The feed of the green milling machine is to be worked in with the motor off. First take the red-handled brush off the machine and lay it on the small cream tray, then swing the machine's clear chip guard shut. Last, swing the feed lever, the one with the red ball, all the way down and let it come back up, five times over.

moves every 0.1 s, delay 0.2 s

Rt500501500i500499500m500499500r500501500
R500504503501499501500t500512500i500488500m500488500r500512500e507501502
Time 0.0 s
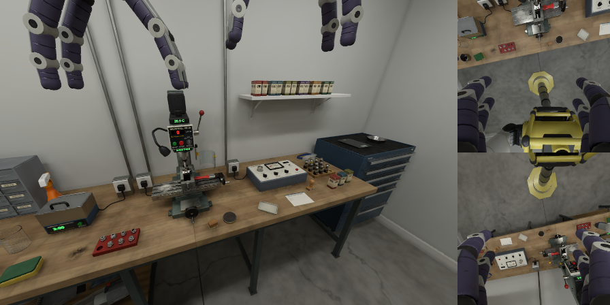C523 R530476348500600500401500490201t529383735i529616735m471616735r471384735e590450266 L443497340500600500600500510202t529617735i529383735m471383735r471617735e379455250

R499510506502498502500e517503506
R499520512504496503500t500510499i500489499m500489499r500511499e531506510
R498529518506493505500t500506499i500490499m500490499r500510499e544509514
R497537523508491507500t500505500i500489500m500489500r500511500e557516521
R496543527509490509500t500506500i500488500m500488500r500512500e564526530
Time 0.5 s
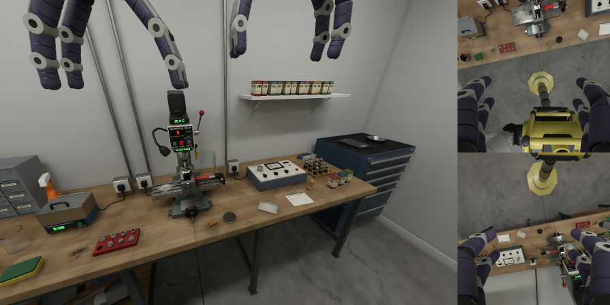C523 R529485354497600506401498484177t529398734i529600734m471600734r471400735e602453270 L443497340500600500600500510202t529617735i529383735m471383735r471617735e379455250

R496545528510489510500t500508500i500488500m500488500r500512500e565533533
R496545528510489511500t500508500i500488500m500488500r500512500e558531524
R496545528510489511500t500508500i500488500m500488500r500512500
R496544527510489510500t500508500i500488500m500488500r500512500
R496547529511489510500t500509500i500488500m500488500r500512500
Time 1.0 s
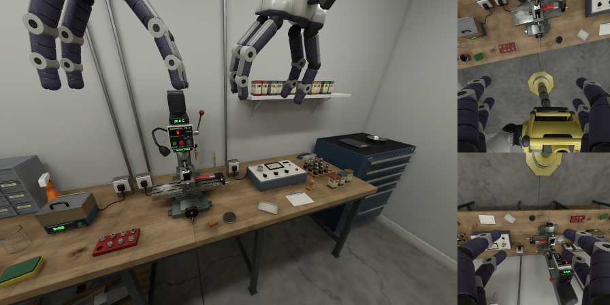C523 R526509369480596521408489463147t529409734i529582734m471582734r471418734e630467283 L443497340500600500600500510202t529617735i529383735m471383735r471617735e379455250

R497547529510489510500t500510500i500488500m500488500r500512500
R497547529510489510500t500510500i500488500m500488500r500512500
R496547529511489510500t500510500i500488500m500488500r500512500e537535514
R496547529511489510500t500510500i500488500m500488500r500512500e535536513
R497547529510489510500t500510500i500488500m500488500r500512500e532539515
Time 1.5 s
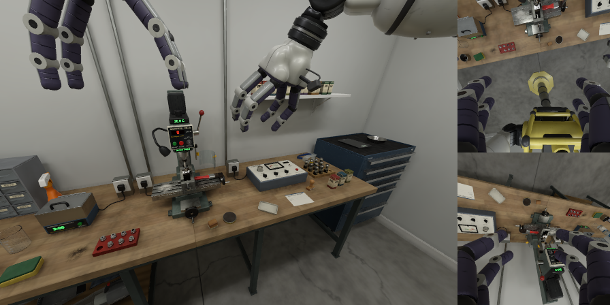C523 R522534386460586533420485442113t529425734i529563734m471563734r471437734e650483291 L443497340500600500600500510202t529617735i529383735m471383735r471617735e379455250

R497548529510489510500t500512500i500488500m500488500r500512500
R497548530510490510500t500512500i500495500m500495500r500505500
R497549530511490510500t500512500i500495500m500495500r500505500
R497548530511489509500t500512500i500497500m500497500r500503500
R497547529510490509500t500501500i500498500m500498500r500502500
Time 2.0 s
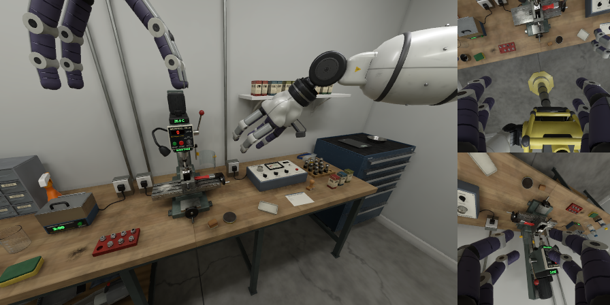C523 R519559402440571537437486424081t529443734i529550734m471550734r471450734e664505301 L443497340500600500600500510202t529617735i529383735m471383735r471617735e379455250

R497545528509491509500t500505499i500489498m500489498r500511498
R497544527510491509500t500501500i500499500m500499500r500501500e511547516
R497546529510490509500t500509499i500490498m500490498r500510498e506543516
R496547530510490509500t500501501i500504501m500504501r500496501e502546518
R497545530510492509500t500502501e500549518
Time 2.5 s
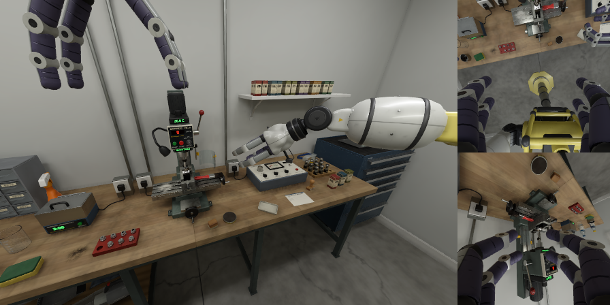C523 R516582417424555534455493411066t529451734i529543734m471543734r471457734e670531312 L443497340500600500600500510202t529617735i529383735m471383735r471617735e379455250

R498541527509493508500e499550516
R498539525508493508500t500501500e496552516
R498538524508493507500e493551515
R498531520507495506500e493541511
R498520513504497504500
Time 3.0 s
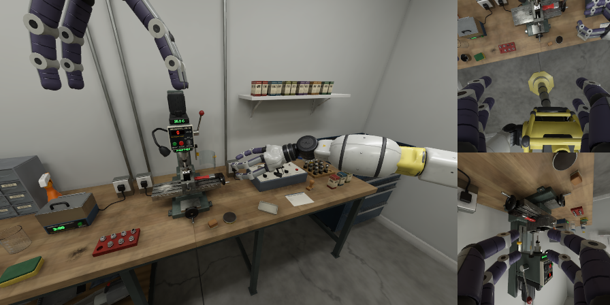C523 R514603431412540528471503404067t529453735i529546734m471546734r471454734e667557322 L443497340500600500600500510202t529617735i529383735m471383735r471617735e379455250

R499510506502499503500
R499505503
hold
R500502501501501500500
hold
